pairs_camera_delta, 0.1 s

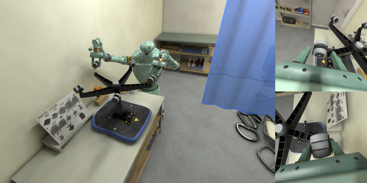R -386 -242 1398, -7 99 9, -97 -9 22, 57. L 132 -141 1225, -45 84 -29, -83 -28 48, 68. Base. Camera 1745, -5 -82 -57

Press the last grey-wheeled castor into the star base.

R: position x=+0 y=+2 z=+0 rotation rx=+0.0 ry=+0.1 rz=-0.1 grip=-10 | L: position x=+0 y=+0 z=+0 | base forward=+0 left=+0 turn_left=+0.0
